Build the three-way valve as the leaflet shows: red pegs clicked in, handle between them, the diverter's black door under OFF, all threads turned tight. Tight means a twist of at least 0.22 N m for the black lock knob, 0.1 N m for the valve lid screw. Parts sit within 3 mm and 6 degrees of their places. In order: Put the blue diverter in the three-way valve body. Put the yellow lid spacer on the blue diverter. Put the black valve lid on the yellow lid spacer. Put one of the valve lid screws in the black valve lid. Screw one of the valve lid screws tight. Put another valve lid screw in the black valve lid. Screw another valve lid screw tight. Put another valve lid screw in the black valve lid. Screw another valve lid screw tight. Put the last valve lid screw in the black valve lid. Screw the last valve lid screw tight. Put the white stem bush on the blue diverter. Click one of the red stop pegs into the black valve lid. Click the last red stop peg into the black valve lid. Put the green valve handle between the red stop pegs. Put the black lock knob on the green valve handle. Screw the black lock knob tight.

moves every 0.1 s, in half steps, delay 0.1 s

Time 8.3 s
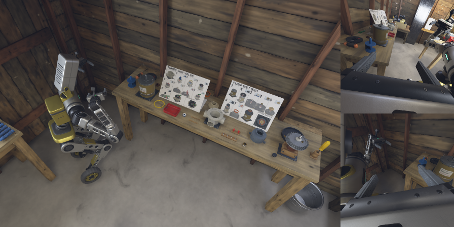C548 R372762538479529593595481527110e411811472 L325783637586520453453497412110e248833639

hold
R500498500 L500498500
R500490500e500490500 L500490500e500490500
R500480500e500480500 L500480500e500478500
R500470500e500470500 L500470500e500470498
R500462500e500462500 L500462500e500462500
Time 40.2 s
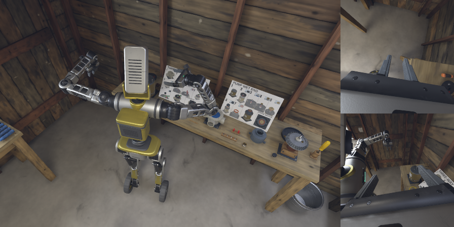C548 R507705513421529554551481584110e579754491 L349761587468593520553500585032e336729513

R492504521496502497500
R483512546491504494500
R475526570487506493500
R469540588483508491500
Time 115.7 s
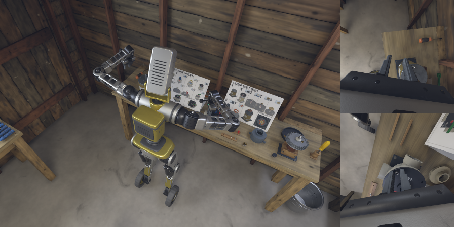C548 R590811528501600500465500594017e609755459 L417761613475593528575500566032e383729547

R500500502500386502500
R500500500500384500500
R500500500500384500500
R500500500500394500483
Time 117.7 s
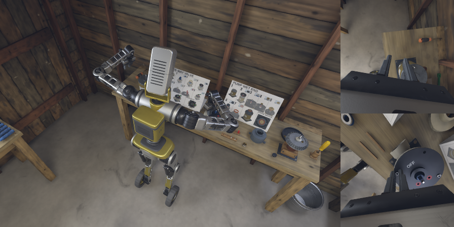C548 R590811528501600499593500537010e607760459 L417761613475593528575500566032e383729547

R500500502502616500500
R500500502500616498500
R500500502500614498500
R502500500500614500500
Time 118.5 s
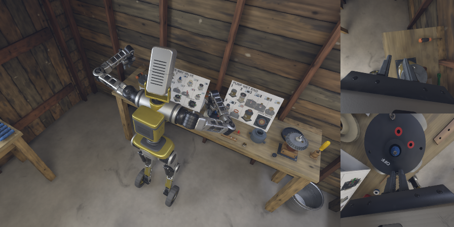C548 R590811528500600499523499403010e604766459 L417761613475593528575500566032e383729547

R502500500500616500500
R502500500500614500500
R502500500498614500500
R502500500498606498500
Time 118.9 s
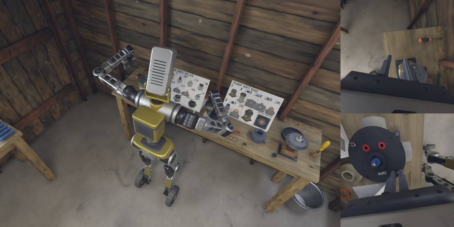C548 R590811528499600499441499420010e602770459 L417761613475593528575500566032e383729547

R500500500500568498500
hold
R500500500500504500500
hold
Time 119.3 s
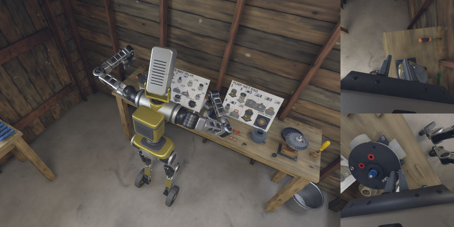C548 R590811529500600500419499441010e601772459 L417761613475593528575500566032e383729547

R500500500500492500510
R500500500500452500508
R500500500500408500500
R500500498500388500500
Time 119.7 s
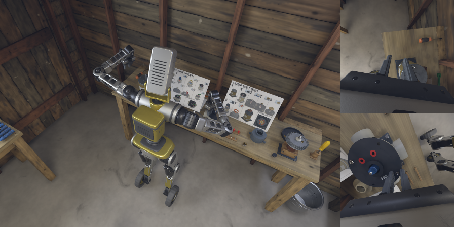C548 R590811529500600500445499417018e602770459 L417761613475593528575500566032e383729547

R500500498500386500500
R500500500500386502500
R500500500500386502500
R500500500500386500500
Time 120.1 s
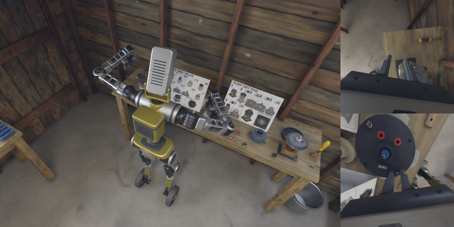C548 R590811528500600499527499404018e605766459 L417761613475593528575500566032e383729547

R500500500500386500500
R500500500500386500500
R502500500500384500500
R500500500500384500500
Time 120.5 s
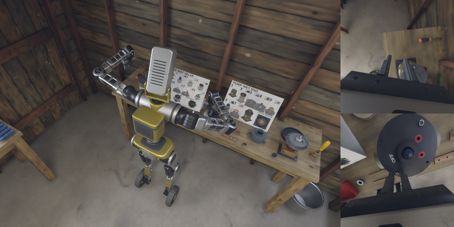C548 R590811528501600499591499458018e606762459 L417761613475593528575500566032e383729547

R500498500500386502500
R500500500500386502500
R502500500502386500500
R500500500500386500500
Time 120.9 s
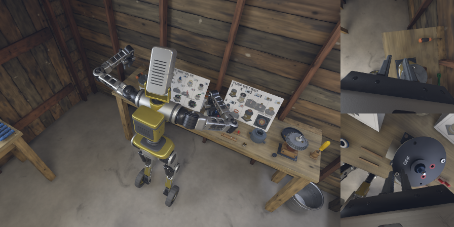C548 R590811528501600500591499541018e608759459 L417761613475593528575500566032e383729547

R500498502500386500500
R500500502500386502500
R500500500500386502500
R500500500500386500500
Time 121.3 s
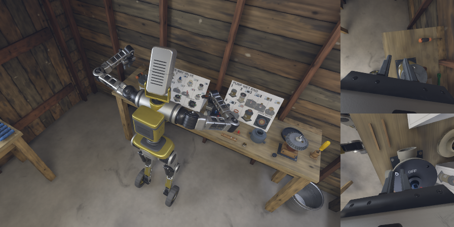C548 R590811529500600500529500596018e609756459 L417761613475593528575500566032e383729547

R500500500500384500500
R500500500500384500500
R500500500500386500500
R500500500500386500500
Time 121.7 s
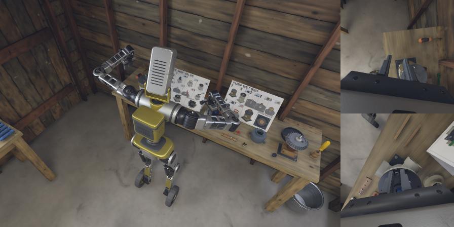C548 R590811529500600500446500584018e609754459 L417761613475593528575500566032e383729547

R500500500500386500500
R500500500500386500500
R500500500500394502483
R500500500500434502500
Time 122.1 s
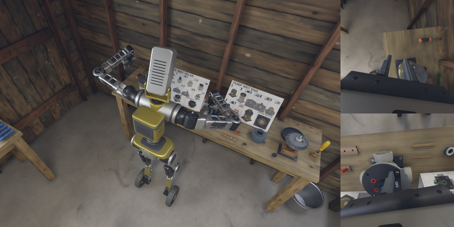C548 R590811529499600500401499516010e610752459 L417761613475593528575500566032e383729547

R500500500500486500500
R500500500500546498500
R500500500500590500500
R500500500500608500500
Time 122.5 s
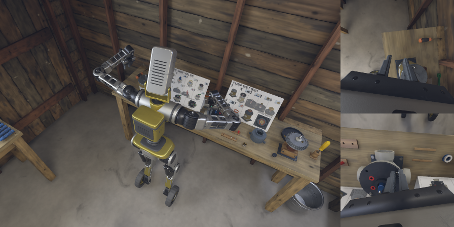C548 R590811529500600501408499540010e610753459 L417761613475593528575500566032e383729547

R500500500500612500500
R500500500500614500500
R500500500500614500500
R500500500500614500500
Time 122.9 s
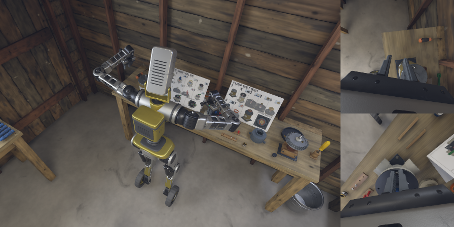C548 R590811528500600501469500595010e609755459 L417761613475593528575500566032e383729547

R500500500500614500500
R500500500500614500500
R500500500500616500500
R500500500500616500500
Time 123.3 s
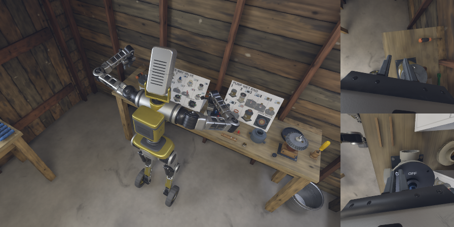C548 R590811528500600500552500585010e608757458 L417761613475593528575500566032e383729547

R500500502500614500500
R500500502500614500500
R500500502500614498500
R500500502500614498500
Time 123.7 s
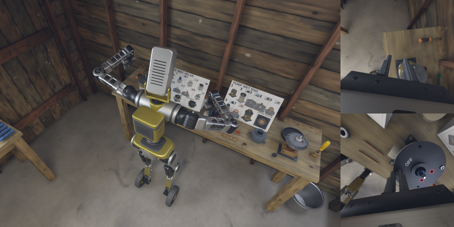C548 R590811528501600499599499516010e607760459 L417761613475593528575500566032e383729547

R500500502500616500500
R500500502500616500500
R502500502500614498500
R502500502500614498500
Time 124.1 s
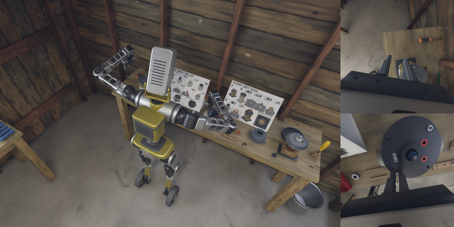C548 R590811528500600499576499435010e606763459 L417761613475593528575500566032e383729547

R502500500500614498500
R502500500500614498500
R502500500500616498500
R502500500500616498500
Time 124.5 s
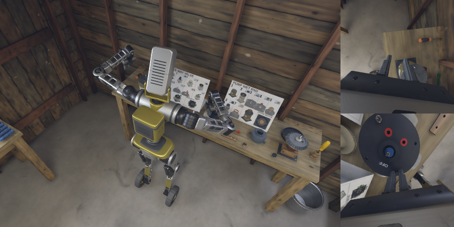C548 R590811528500600499501499400010e604767459 L417761613475593528575500566032e383729547

R502500500500614498500
R502500500500614500500
R502500500500606500500
R500500500500566500500
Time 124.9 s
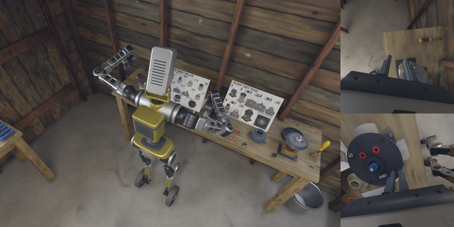C548 R590811529499600500426499433010e601771459 L417761613475593528575500566032e383729547

R500500500500524498500
hold
R500500500500500500500
R500500500500492500510
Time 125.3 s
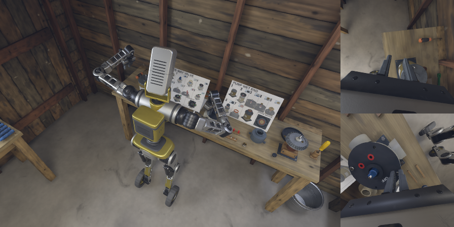C548 R590811529500600500419500441010e601772459 L417761613475593528575500566032e383729547

R500500500500452500507
R500500500500408500500
R502500498500390500500
R500500498500386502500
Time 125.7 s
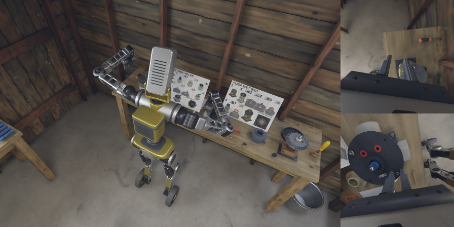C548 R590811528500600500463500407017e603769459 L417761613475593528575500566032e383729547

R500500500500386500500
R500500500500386500500
R500500500500384500500
R500500500500386500500
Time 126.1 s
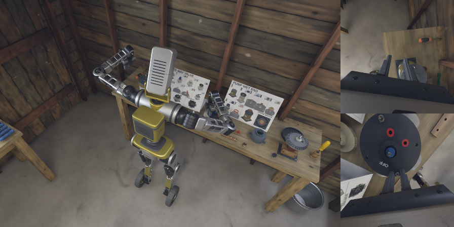C548 R590811528500600499547499412017e605764459 L417761613475593528575500566032e383729547

R500500500500386500500
R500498500500386500500
R500500500500386502500
R500500500500386502500
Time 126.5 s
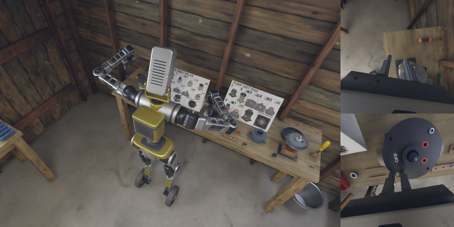C548 R590811528500600499597499478017e607761459 L417761613475593528575500566032e383729547

R500500500500386500500
R500500500500384500500
R500500500500384500500
R500500502500386500500
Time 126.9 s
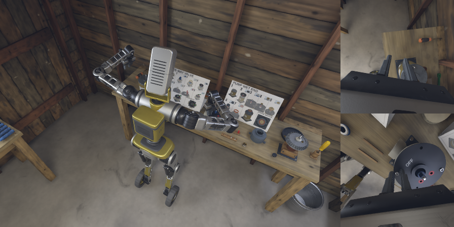C548 R590811528501600500580499560017e608758459 L417761613475593528575500566032e383729547

R500500500500386500500
R500500500500386502500
R500500500500386502500
R502500500500386500500
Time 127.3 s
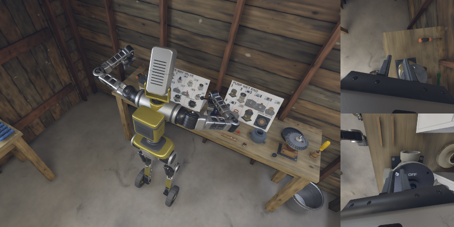C548 R590811529500600500507500600017e609756459 L417761613475593528575500566032e383729547

R500500500500386500500
R500498500500384500500
R500500500500384500500
R500500500500386502500
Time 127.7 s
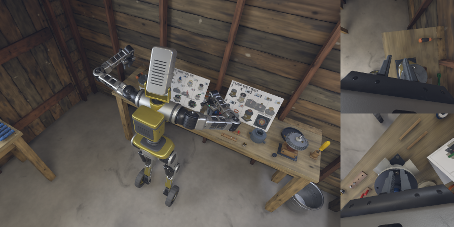C548 R590811528500600500429500570017e610753459 L417761613475593528575500566032e383729547

R500500500500386500500
R500500500500394500483
R498500500500436500500
R500500500500488500500
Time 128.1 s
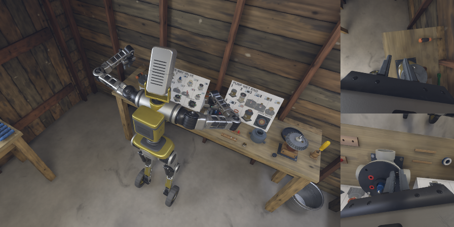C548 R590811528499600500400499507010e610752459 L417761613475593528575500566032e383729547

R500500500500544500500
R500500500500588500500
R500500500500608500500
R500500500500614500500
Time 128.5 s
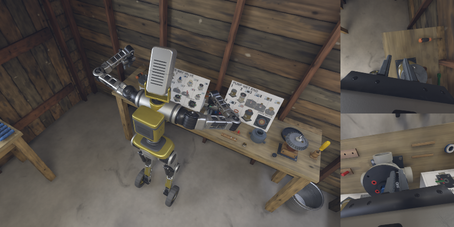C548 R590811528500600500418499557010e610753459 L417761613475593528575500566032e383729547

R500500500500614500500
R500500500500614500500
R500500500500614500500
R500500500500614500500
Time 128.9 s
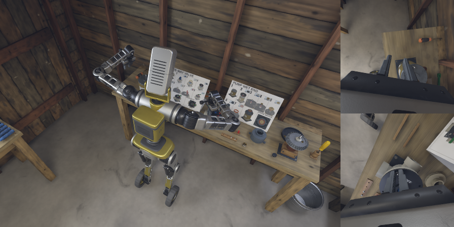C548 R590811528500600501490499600010e609755458 L417761613475593528575500566032e383729547

R500500500500616500500
R500500500498616500500
R500500500498614500500
R500500500500614500500
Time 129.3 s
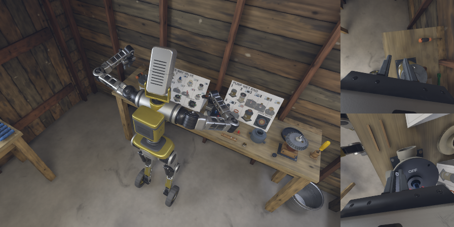C548 R590811528501600500569500572010e608758459 L417761613475593528575500566032e383729547

R500500500500614500500
R500500500500614498500
R500500500500614498500
R500500500500616500500
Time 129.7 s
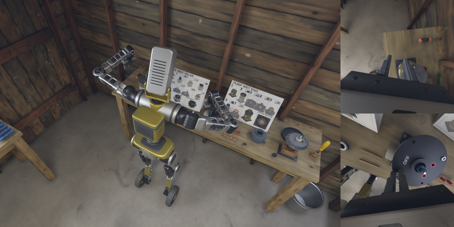C548 R590811528501600499599499484010e607761459 L417761613475593528575500566032e383729547

R500500500500616500500
R500500500500614500500
R500500500500614498500
R500500500500614498500
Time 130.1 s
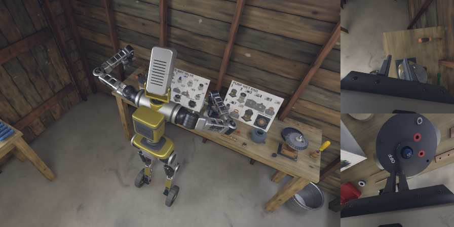C548 R590811528500600499561499421010e605764459 L417761613475593528575500566032e383729547

R500500500500614500500
R500500500500614500500
R500500500500614500500
R500500500500614500500
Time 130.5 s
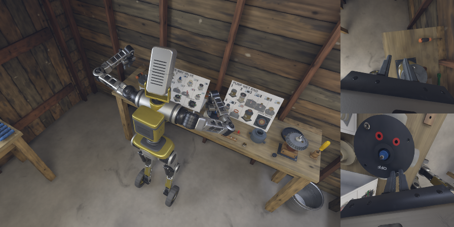C548 R590811528500600499480499402010e603768459 L417761613475593528575500566032e383729547

R500500500500616500500
R500500500500608500500
R500500500500566500500
R500500500500524500500
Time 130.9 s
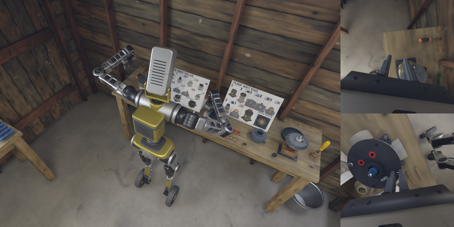C548 R590811528499600500420500439010e601772459 L417761613475593528575500566032e383729547

hold
hold
R500500500500498500510
R500500500500498500507
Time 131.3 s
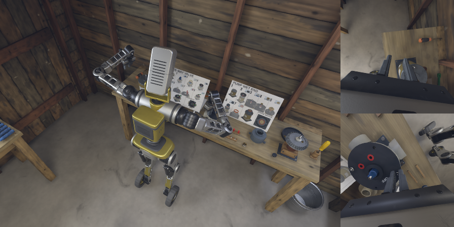C548 R590811528499600500419500441010e601772459 L417761613475593528575500566032e383729547

R500500500500500500500
hold
R500500500500492500500
R500500500500452500500
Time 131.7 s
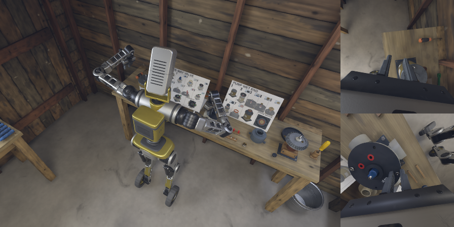C548 R590811528499600500421500439017e601772459 L417761613475593528575500566032e383729547

R500500500500410500500
R502500500500392500500
R500500500500388500500
R500500500500386500500
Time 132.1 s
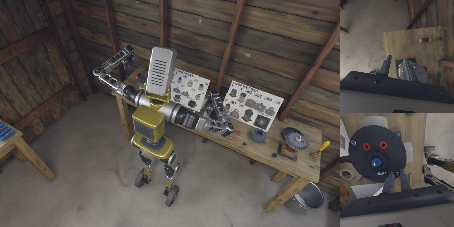C548 R590811528500600499483499401017e604768459 L417761613475593528575500566032e383729547

R500500500500386500500
R500500500500388500500
R500500500500388500500
R500500500500386500500
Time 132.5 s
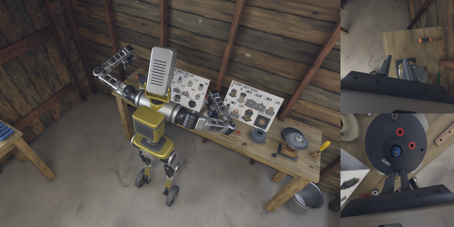C548 R590811528500600499563499422017e606764459 L417761613475593528575500566032e383729547

R500500500500386500500
R500500500500388502500
R500500500500388502500
R500500500500386500500
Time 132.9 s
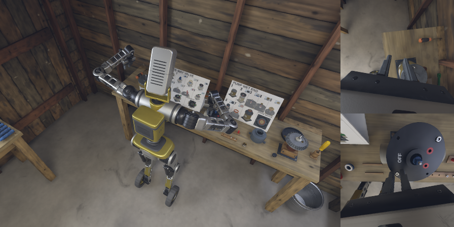C548 R590811529500600499600500496017e607760459 L417761613475593528575500566032e383729547

R500500500500386500500
R500500500500388500500
R500500500500388500500
R500498500500386500500
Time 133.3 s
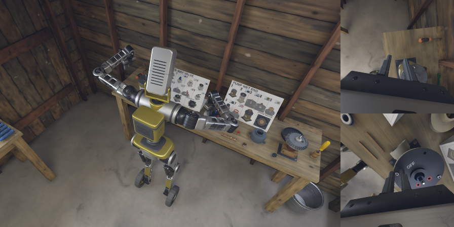C548 R590811528501600500569499573017e608758459 L417761613475593528575500566032e383729547

R500498500500386500500
R500500500500388502500
R500500500500388502500
R500500500500386500500
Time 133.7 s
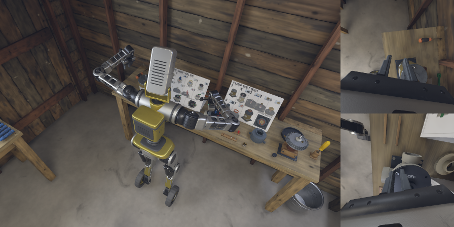C548 R590811528500600500491500600017e609755459 L417761613475593528575500566032e383729547

R500500500500386500500
R500500500500386500500
R500500500500396500483
R500500500500434500500
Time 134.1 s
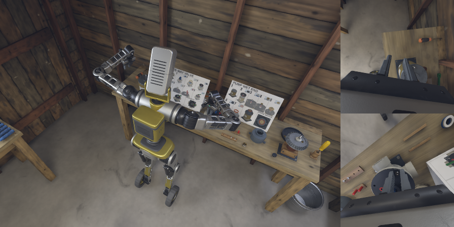C548 R590811528500600500420500560015e610753459 L417761613475593528575500566032e383729547

hold
hold
R500500500500508500500
R500500500500548500500
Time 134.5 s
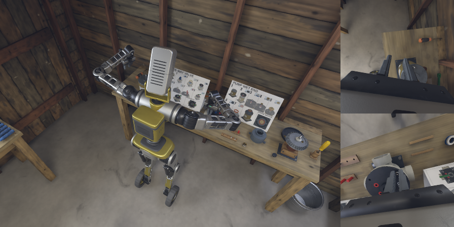C548 R590811528500600500415500553010e610753459 L417761613475593528575500566032e383729547

R500500500500590500500
R500500500500608500500
R500500500500612500500
R500500500500614500500
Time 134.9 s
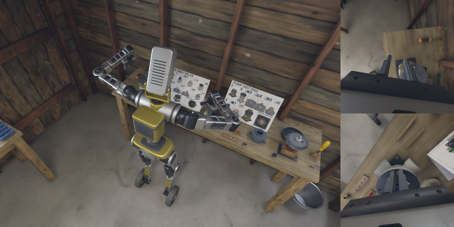C548 R590811528500600500474500597010e609755459 L417761613475593528575500566032e383729547

R500500500500614500500
R500500500500612500500
R500500500500612500500
R500500500500614500500
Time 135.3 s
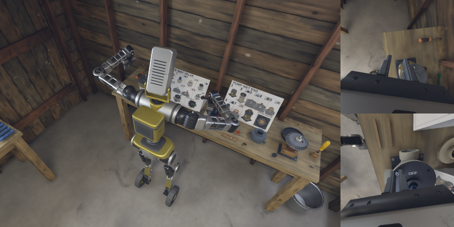C548 R590811528500600500556500583010e608757458 L417761613475593528575500566032e383729547

R500500500500614500500
R500500500500612500500
R500500500500612500500
R500500500498614500500
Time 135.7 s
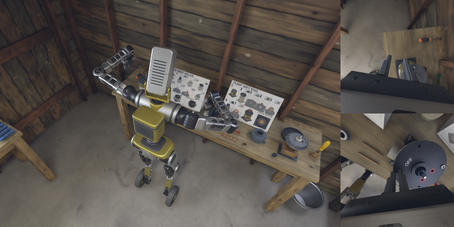C548 R590811528500600500599500513010e607760458 L417761613475593528575500566032e383729547

R500500500498614500500
R500500500500614498500
R500500500500614498500
R500500500500612500500
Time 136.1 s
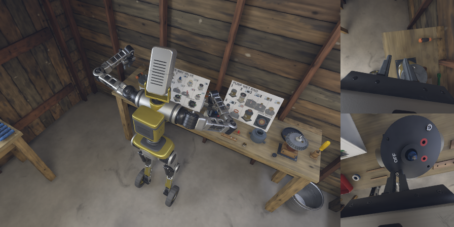C548 R590811528500600499575499434010e606763459 L417761613475593528575500566032e383729547

R500500500500612500500
R500500500500614500500
R500500500500614500500
R500500500500614500500
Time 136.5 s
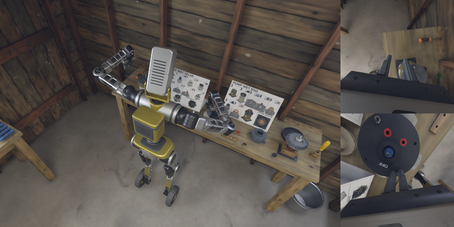C548 R590811528500600499500499400010e604767459 L417761613475593528575500566032e383729547

R500500500498614500500
R500500500498614500500
R500500500500606498500
R500500500500566498500
